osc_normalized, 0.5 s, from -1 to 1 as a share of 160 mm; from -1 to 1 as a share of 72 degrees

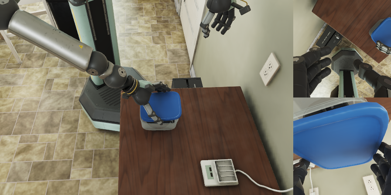R 648 -103 95, 38 57 -73, -72 68 15, 120, tips 0 -71 145, 23 71 145, 0 66 147, -23 63 147. L 625 128 326, 0 0 -100, 0 -100 0, 40, tips 0 30 145, 23 -28 147, 0 -28 147, -23 -28 147. Camera 1020 -442 813, -48 35 -80, 59 81 0

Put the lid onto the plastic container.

[0.005, -0.009, -0.031, -0.025, -0.031, 0.002, -0.67, 0.000, 0.000, 0.000, 0.000, 0.000, 0.000, 0.000, 0.000, 0.000, 0.000, 0.000, 0.000, -0.001, -0.001, 0.001, 0.000, 0.000, 0.000, 0.35, 0.000, 0.000, 0.000, 0.000, 0.000, 0.000, 0.000, 0.000, 0.000, 0.000, 0.000, 0.000]
